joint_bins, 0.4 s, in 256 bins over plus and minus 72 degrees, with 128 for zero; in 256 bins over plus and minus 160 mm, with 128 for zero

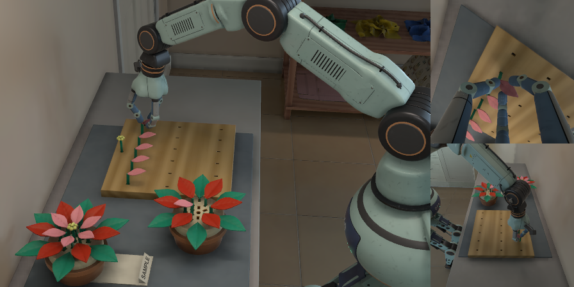R joints 28 50 64 11 51 144, 587 -299 88, 16 1 -99, -99 -5 -16, 21, tips 0 -13 146, 18 11 146, -18 11 146. Torso joints 254. Base. Camera 318 1021 976, 5 -81 -59, -100 -7 2

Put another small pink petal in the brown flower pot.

128 127 128 128 129 128 11 128 128 128 128 128 128 128 128 128 128 128 128 128
